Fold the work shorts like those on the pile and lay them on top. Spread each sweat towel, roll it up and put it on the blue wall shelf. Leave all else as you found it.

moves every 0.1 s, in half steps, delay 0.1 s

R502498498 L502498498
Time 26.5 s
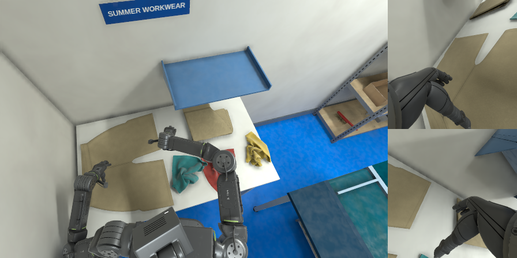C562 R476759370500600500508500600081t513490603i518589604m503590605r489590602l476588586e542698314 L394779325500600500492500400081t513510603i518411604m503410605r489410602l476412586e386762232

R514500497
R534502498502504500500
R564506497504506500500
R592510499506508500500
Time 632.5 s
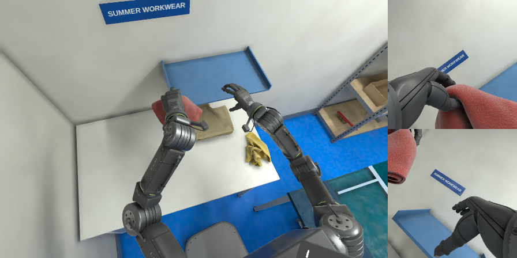C562 R543669373453573549461433563077t513495604i517583606m504586605r490587602l476586587e625698307 L492643353497580560523559422017t513476605i520447606m506446605r492466554l482467549e467673261

R507534463499488508500t500506500m500494500r500490500
R509548451497484510500t500504500m500495500r500496500l500496502
R510558443497480512500t500508501i500506500m500498500r500498500
R508562439497478514500t500501500i500502499
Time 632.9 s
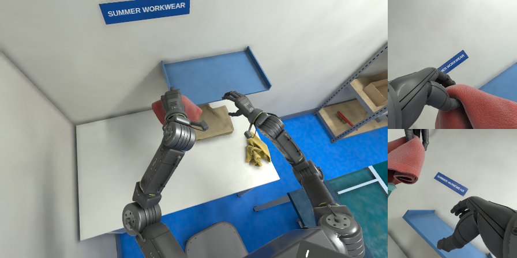C562 R544676366446571545460432561063t513503604i518579606m504577605r490578602l477579590e631703301 L492643353497580560523559422017t513476605i520447606m506446605r492466554l482467549e467673261

R508564439497480514500i500498499l500499501
R506562439493484517500i500498499
R502560442489496517500i500499500
R498558442483510519500i500499500
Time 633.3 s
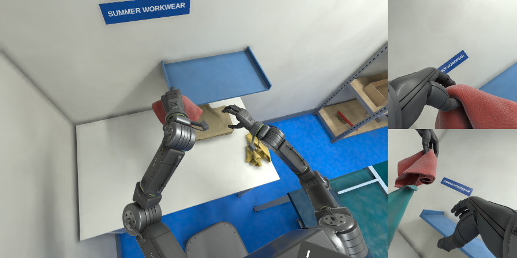C562 R545686357436567537461430560063t513502604i517578605m504577605r490577602l477577591e638709292 L492643353497580560523559422017t513476605i520447606m506446605r492466554l482467549e467673261

R496554446481522519500
R496554446479526520500
R496552448477528520500
R498550450477530520500
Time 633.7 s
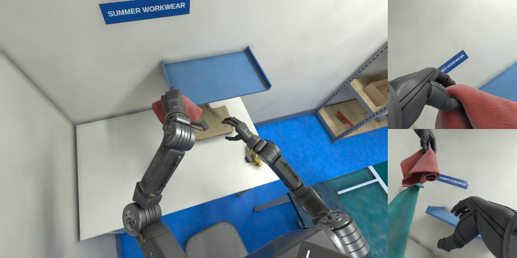C562 R544695348433564538477434571062t513502604i517576605m504577605r490577602l477577591e631722276 L492643353497580560523559422017t513476605i520447606m506446605r492466554l482467549e468673261

R496548450477530520500
R497548452477530520500e434538394
R493546452477528520500e445526404
R493546454477528520500e451518411
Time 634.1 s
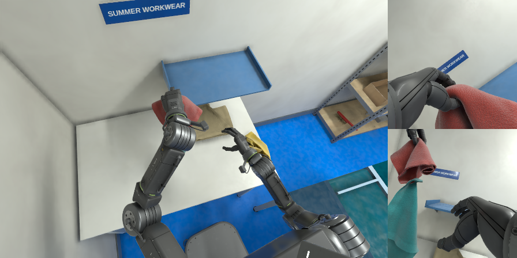C562 R543703340433561541498443582062t513502604i517576605m504577605r490577602l477577591e620729258 L492643353497580560523559422017t513476605i520447606m506446605r492466554l482467549e468672261

R491544457479528520500e452512415
R491544459479530520500e452506419
R489540459479530520500e452502425
R487538461477528520500e455498431
